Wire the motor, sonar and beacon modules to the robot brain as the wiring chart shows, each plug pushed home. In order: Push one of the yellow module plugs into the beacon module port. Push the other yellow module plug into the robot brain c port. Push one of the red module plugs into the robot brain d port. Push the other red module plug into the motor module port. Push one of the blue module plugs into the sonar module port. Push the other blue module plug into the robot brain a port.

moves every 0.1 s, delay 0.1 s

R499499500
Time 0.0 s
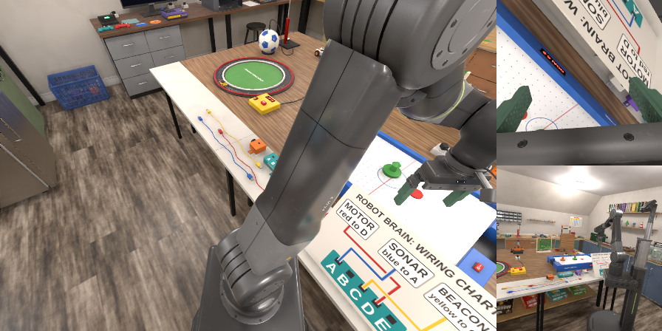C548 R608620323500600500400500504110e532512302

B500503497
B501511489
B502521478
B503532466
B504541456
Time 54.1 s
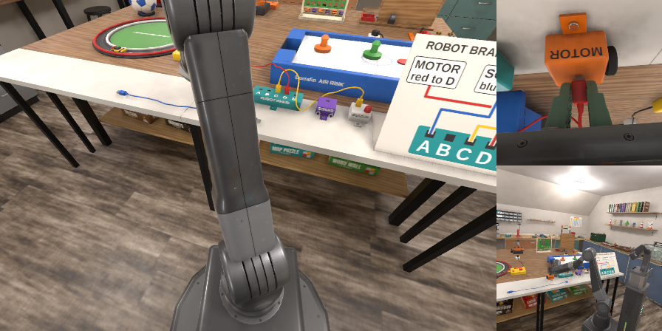C548 R484603445521574564405500531016e488517329

hold
hold
R501501499
R500498499
R500497499
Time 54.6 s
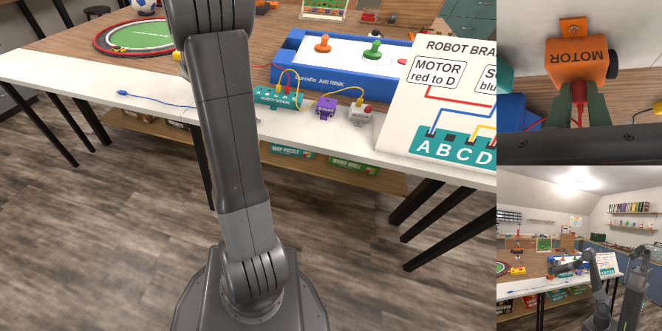C548 R484603445521574563405501532016e487517329

hold
hold
R501497499501500500510
R501497499501500500505
hold
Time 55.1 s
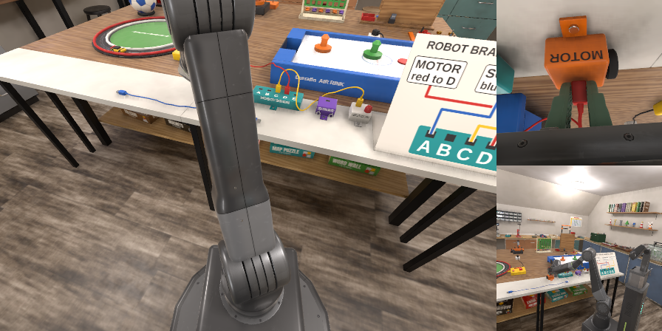C548 R484603445521574563405500532019e487517329

hold
R500500499
hold
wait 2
R497493490
R494486481499500500512
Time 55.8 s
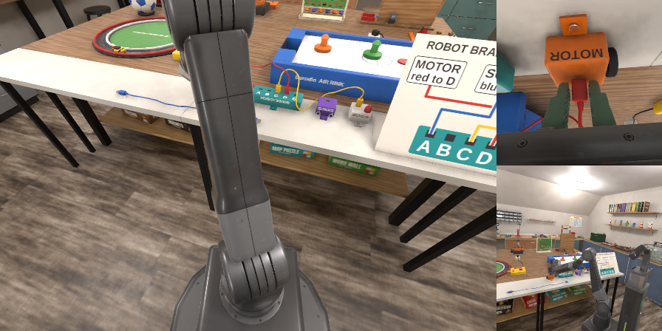C548 R484603444522574563405501532021e488517328

R494482475497498499500
R497485475494495497500
R502490477489491494500
R506495481484487491500
R508498482481484490500
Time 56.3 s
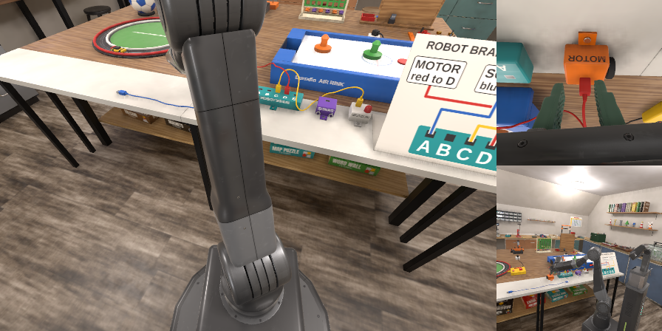C548 R483596432521580556403510521033e490513318

R510499482479483489500
R511498481479483489500
R511498482479483489500
R511498481479483488500
R511499481479484488500
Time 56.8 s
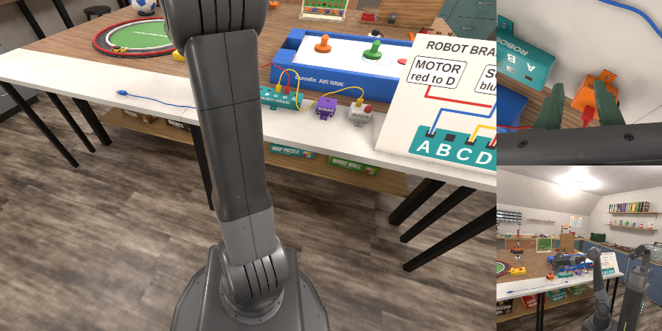C548 R489595421526593527408532478033e490513319

R511500481479484489500
R512500482479483489500
R513501482479483488500
R513502481479483488500
R512503481479483489500
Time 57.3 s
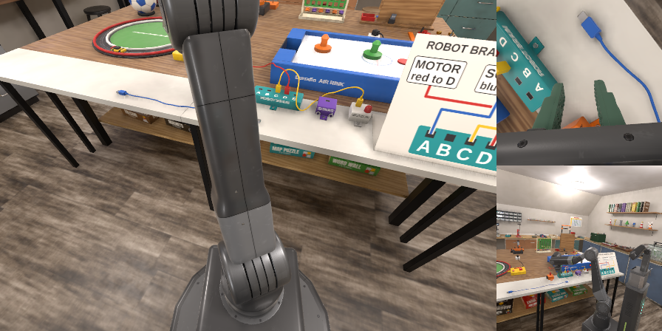C548 R494595413540592503426534441033e488515324

R512503482480484489500
R513505482480484488500
R513506482479483489500
R512505484480484490500
R510505486483486490500
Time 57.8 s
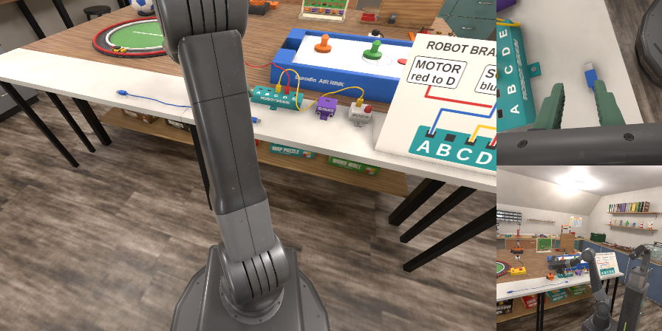C548 R501598403559579485456516412033e485517329

R508506488486489492500
R506507491489491494500
R504509495492494495500
R502510498495496497500
hold
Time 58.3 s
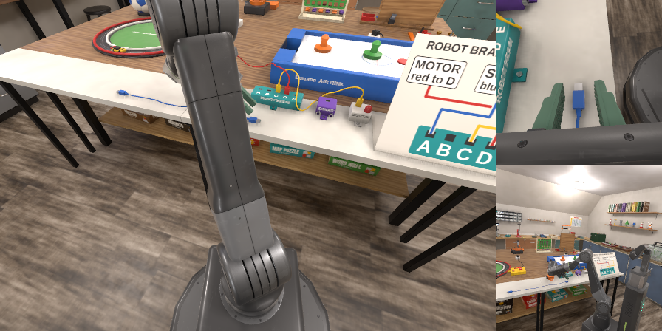C548 R504603399572566480474500403033e482520333

R501501499
R500500499500500500500
hold
R501501499500500500492
R502507500501503500500
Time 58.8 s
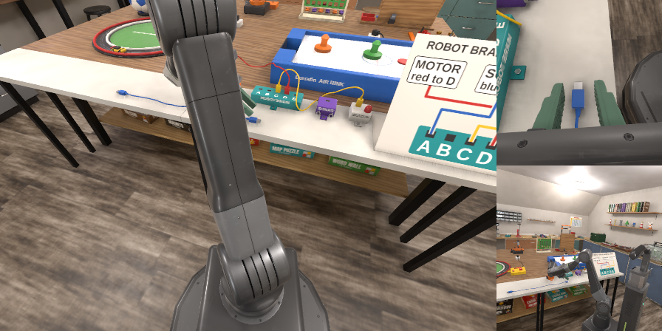C548 R504604399572566480474499403033e482520333

R503513500501505501500
R503516501500504501500
R502515500500503500500
R501513499
R501509499
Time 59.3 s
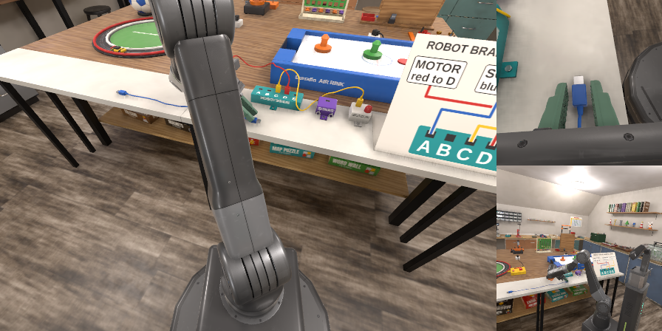C548 R505611399571566476468500405025e481522337

R501504499
R500501499
hold
R500499499501500501475
hold
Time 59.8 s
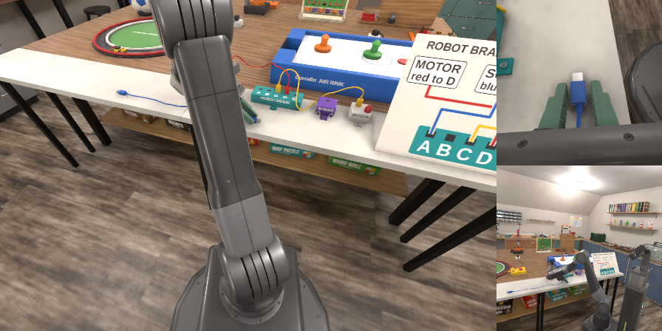C548 R505613399571567476468500405025e480523339

R501499499500500500500
hold
hold
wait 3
R500488499503502502500
R501477499506505503500
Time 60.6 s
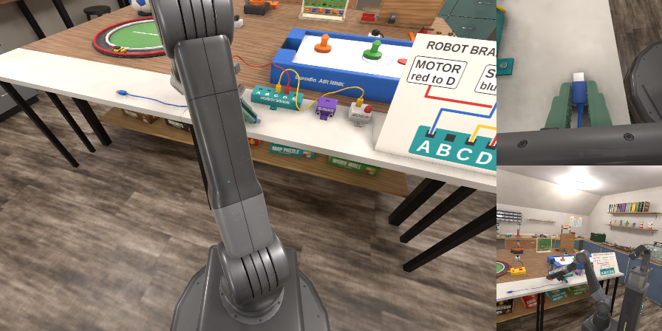C548 R505613399570567476468500405016e481523338

R506474497510508505500
R511477495513511506500
R518482491517514508500
R523489489520516509500
R526492489521516510500
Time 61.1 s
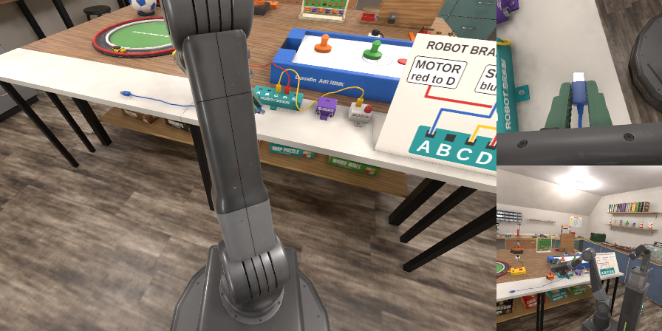C548 R510601397559578480452515414016e488516327

R526492490521516510500
R526492490521517510500
R525492490521517510500
R525491490521517511500
R526491491521517510500
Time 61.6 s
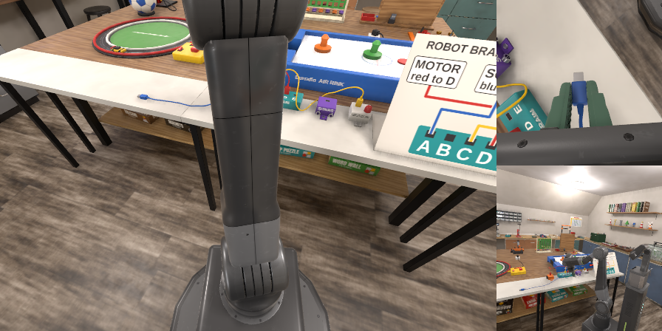C548 R524597392540592499424532444016e499509307

R527491493521517510500
R528491496521516510500
R531492502521516510500
R533493509521517510500
R537495519521517510500
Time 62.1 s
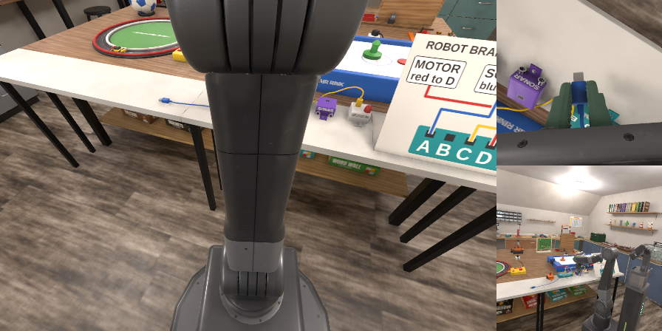C548 R539593390524593526406529484016e503507291

R540497528521517509500
R540499535520516509500
R537500538518515508500
R531502535515512506500
R524504529512509505500
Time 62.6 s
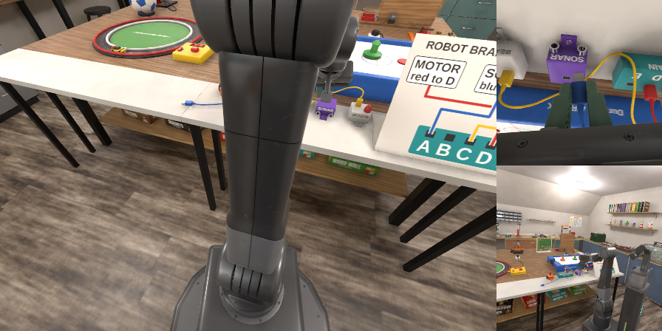C548 R561592407521581554403509524016e508508302

R515506520508506504500
R507508513505504502500
R502505506
hold
R499500500
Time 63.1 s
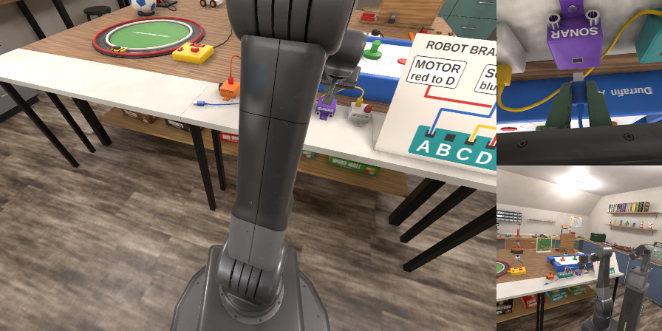C548 R567595415522576561406501533016e510510308

hold
hold
hold
R499499500
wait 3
R500503501502500500500
R501507502
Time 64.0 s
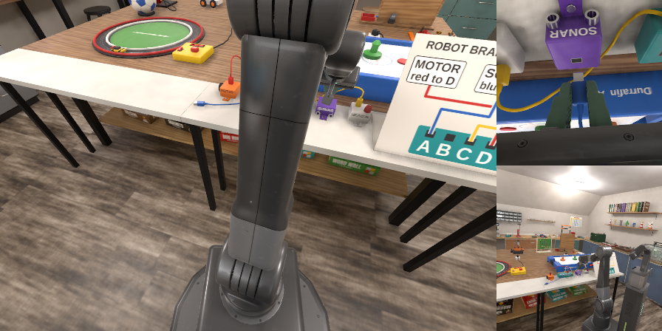C548 R567595415522576561406501533016e510510308

R502509501502499500500
R501508501502499500500
R500508500
R500509500
R500509500
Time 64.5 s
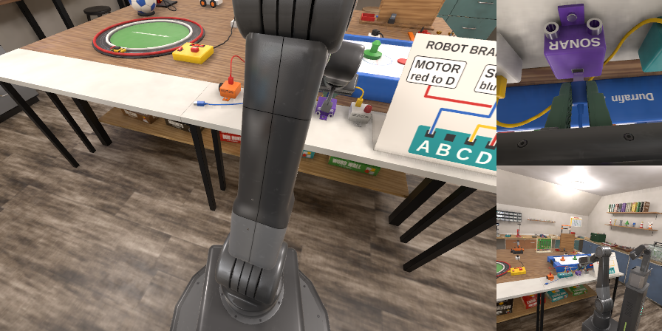C548 R568600416522574564405500532016e511510311

R500509499
R499511499
R499511499
R499510500
hold
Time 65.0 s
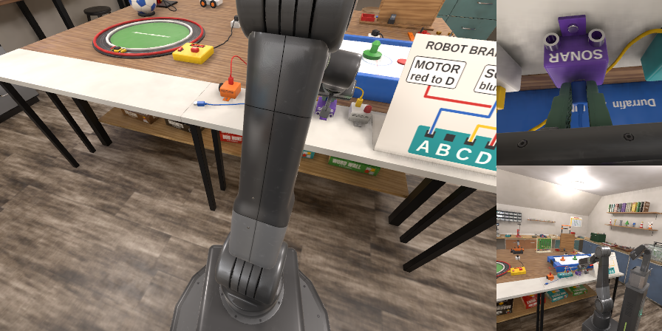C548 R568604416522573565405500532016e512511313

hold
R499502499
R499498499
hold
R499497499
hold
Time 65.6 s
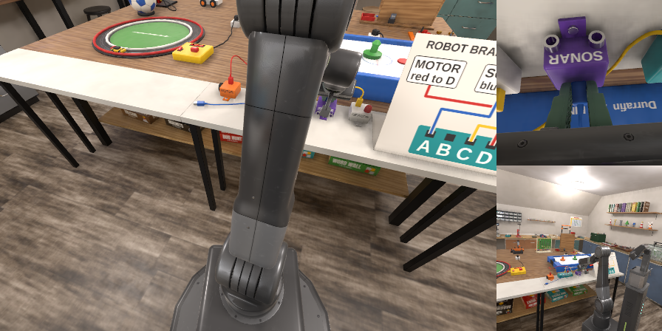C548 R568604416522574564405500532016e512511313

hold
R499497499501500500510
R499497499501500500505
hold
hold
R499498499
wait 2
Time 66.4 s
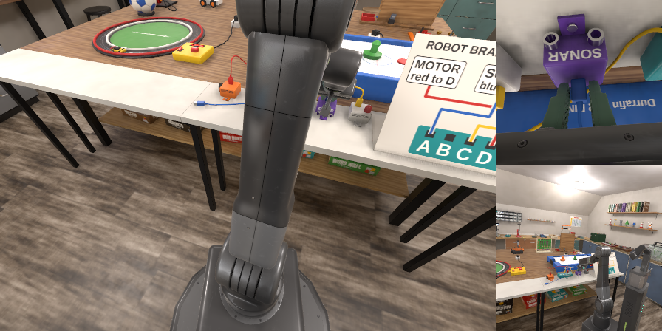C548 R568603416522574564405500532021e512511312

hold
R497493490
R492486481500500500512
R484482477498502503500
R475485479496504506500
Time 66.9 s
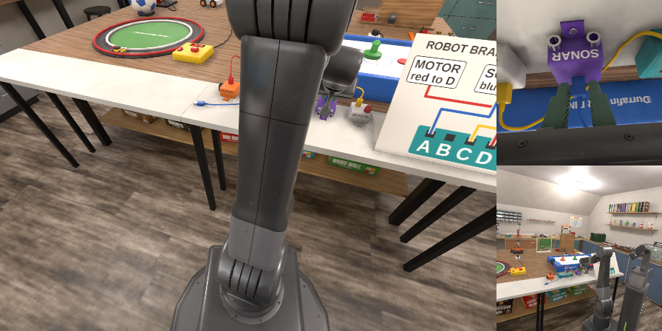C548 R565599411521574564405499533021e510509308

R463490486493508511500
R453496493489511516500
R445498496487514519500
R440498497486515521500
R438498497486515521500
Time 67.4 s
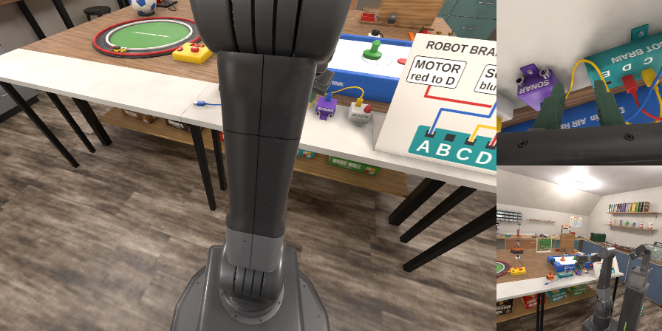C548 R542595405511588547416483552033e505508299

R438499498486515522500
R438499500485516522500
R438499503485516522500
R437501506486515523500
R438502509486515523500
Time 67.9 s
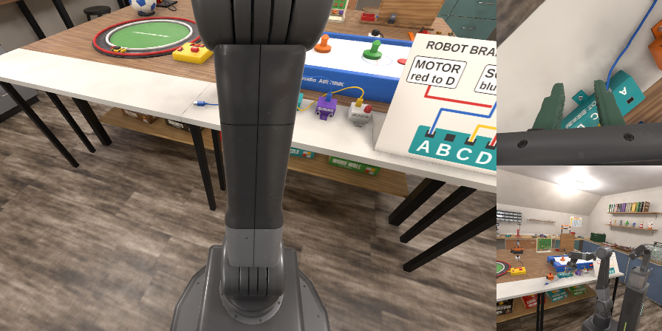C548 R506595406481596521449472581033e502509307

R439503514486515522500
R440504518486516522500
R441506522486516523500
R444506525486515523500
R447507525487514522500
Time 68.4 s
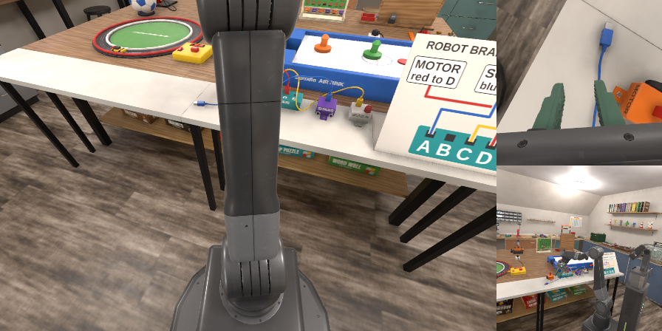C548 R477597414451587508481481596033e499512320

R452507524488514520500
R461506520490512516500
R471507516492509513500
R484509509495507510500
R495510503497505506500
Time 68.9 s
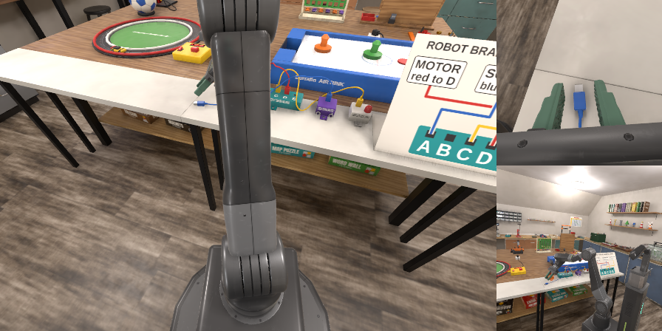C548 R456601425429570505505499600033e496519336

R500506500499502503500
hold
hold
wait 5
R502506497501498501492
R504513495501497501500
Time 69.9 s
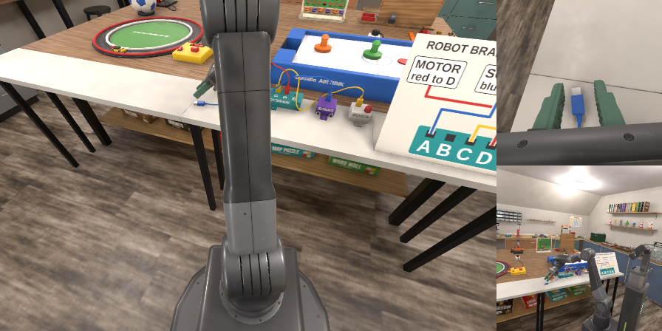C548 R456604425427568506508501600033e497520338

R504516495500497501500
R503514497
R501512498500499500500
R500509499
R500505499
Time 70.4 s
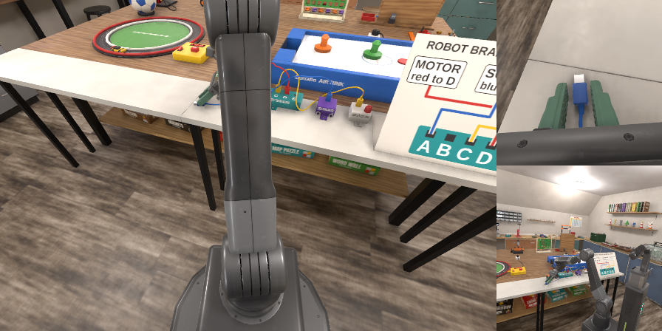C548 R457611424426567503504500600025e497522342

hold
hold
R500499499500500500475
hold
hold
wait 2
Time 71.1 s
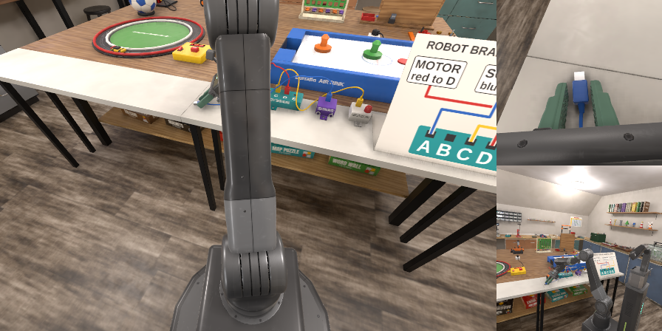C548 R457613423426567503504500600019e497523342

hold
R501499500
hold
hold
hold
R500487499502498498500
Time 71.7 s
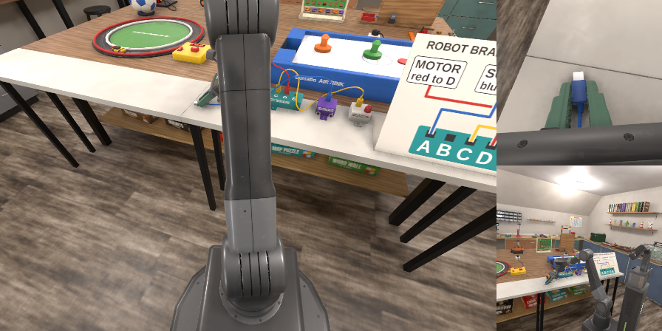C548 R457613424426567503504500600016e497523342

R500476499504496494500
R505473496507493490500
R511477494509490487500
R518483492512487483500
R523489490513486480500
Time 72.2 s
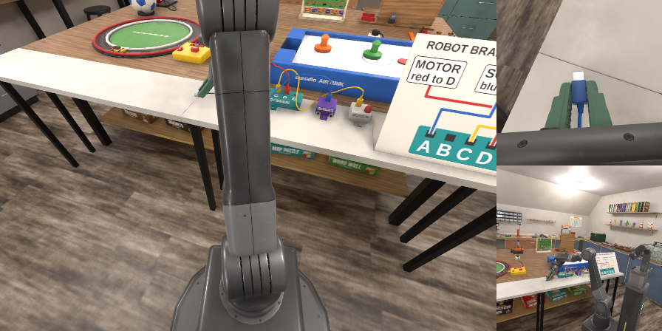C548 R460602422437578503490489599016e496519335

R526491489514485479500
R526492489514485479500
R526492490514484478500
R526492491515484478500
R527491492515485479500
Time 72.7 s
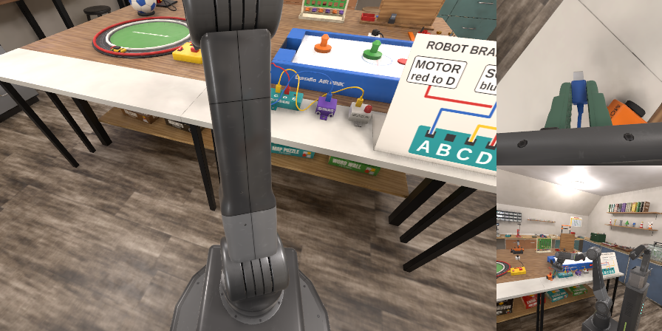C548 R474597417470595512455475586016e495514322

R528490493514485479500
R529491497514485478500
R530492502515485478500
R534494510515484478500
R537495519514485479500
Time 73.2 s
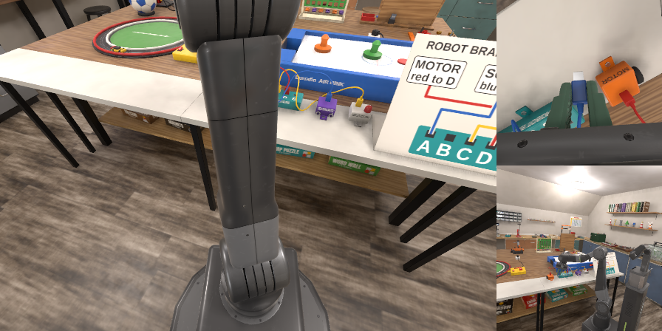C548 R490593416502594535424479561016e496510309

R538498527513486480500
R537500532513487481500
R531503531511489484500
R525504525509491488500
R516506519506494492500
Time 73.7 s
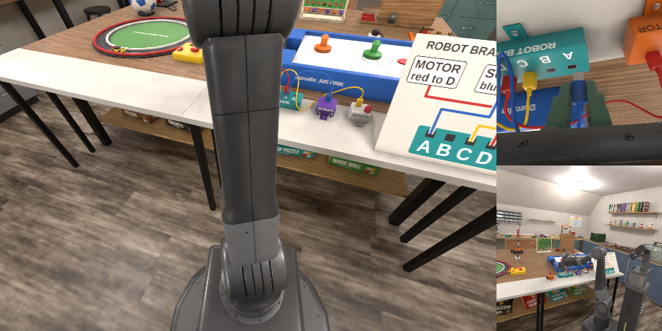C548 R508592431520580556407497537016e497510312

R509508513504497495500
R504506506502499498500
hold
hold
R500500499
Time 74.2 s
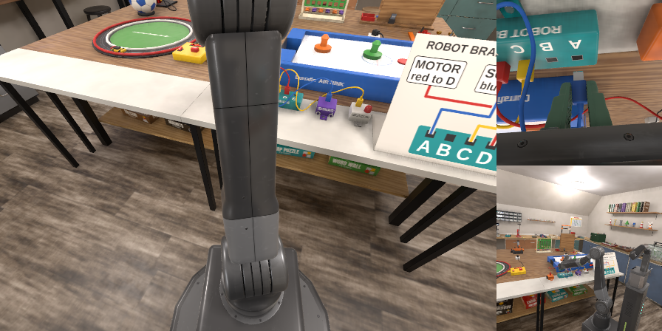C548 R512595436522576561406501533016e498512317

hold
hold
hold
R500505499501499500500
R501511499502499500500
R501512499
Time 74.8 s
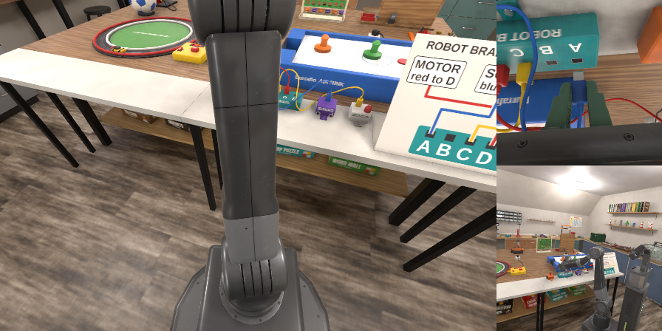C548 R512598436522575562405501532016e498512318

R500511499501500500500
R500510499
R500510499
R501511499
R500512499
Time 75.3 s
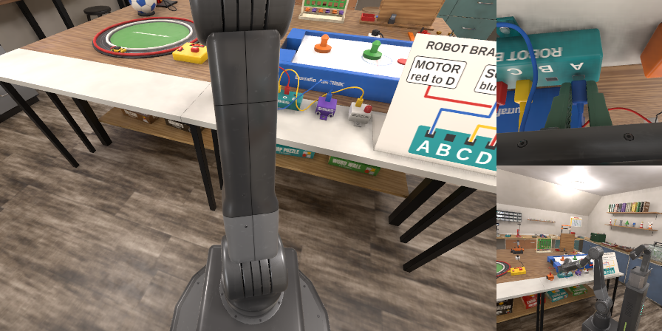C548 R512602436522574564405500532016e498512320

hold
hold
R501506499
hold
hold
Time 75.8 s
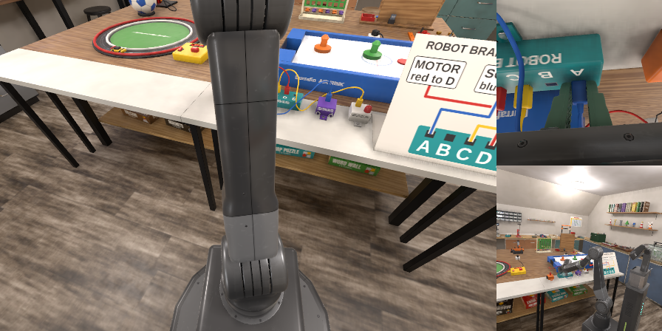C548 R512603436522574564405500532016e498513321

R501502499
R501499499
R501498499
hold
hold
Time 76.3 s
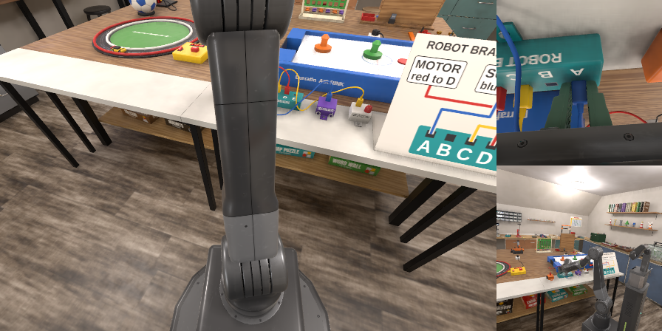C548 R512603435521575563405500532016e498513320

R500498499500500500510
R500498499500500500505
hold
hold
R499496495
R496490488
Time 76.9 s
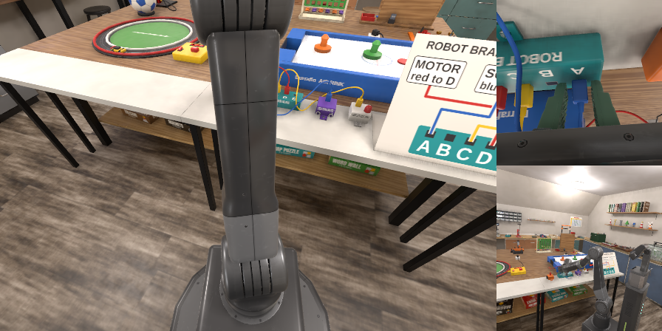C548 R512603435521575563405500532023e498513320

R493484480
R492480475
R491476472500500500540
R490472471500500500540
R490469472500500500540
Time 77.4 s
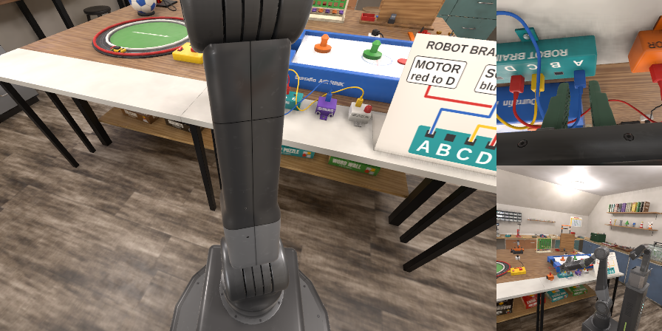C548 R508593423521574563405500532021e498509307

R491470474500500500540
R493476479499500500540
R495484486499500500540
R497491492500500500521
hold
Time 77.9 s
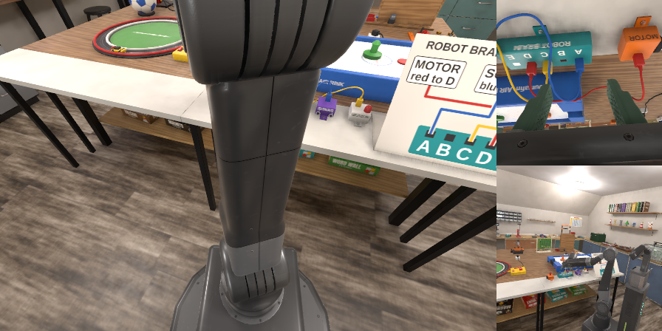C548 R504580412522575563405500532061e501507290

hold
hold
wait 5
R500499501
hold
hold
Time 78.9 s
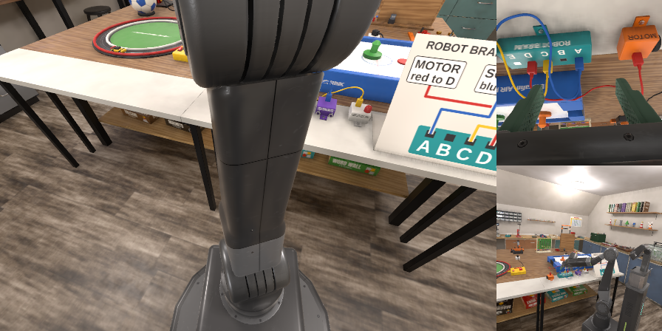C548 R503580412521574563405500532080e502507289

hold
hold
hold
hold
hold
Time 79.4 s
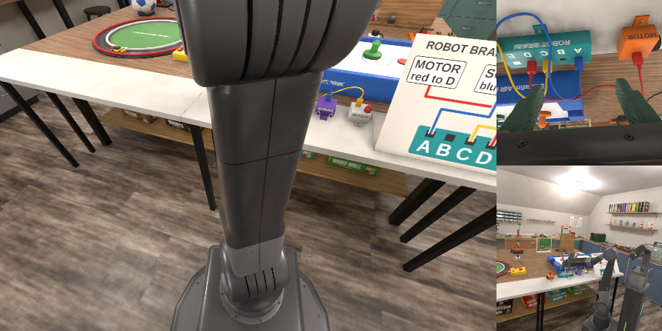C548 R503580412521574563405500532080e502507289

hold
hold
hold
hold
hold
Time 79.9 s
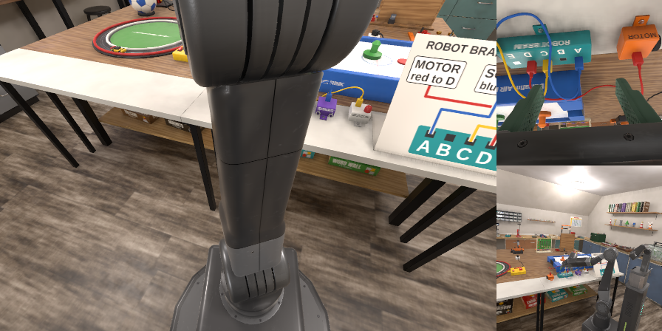C548 R503580412521574563405500532080e502507289

done
